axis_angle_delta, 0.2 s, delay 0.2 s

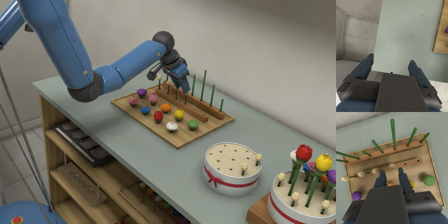R 637 -210 116, 50 -5 -87, -10 -100 0, 34. L 400 238 194, 41 3 -91, -2 -100 -4, 94. Base. Camera -297 -1005 739, 63 58 -52, 71 -70 8

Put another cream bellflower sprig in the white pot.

right position: 1.0 -0.2 -1.2; rotation: 0.55 -0.57 0.61 0.1
left position: 0.0 0.0 0.0
base: 0.0 0.0 0.0
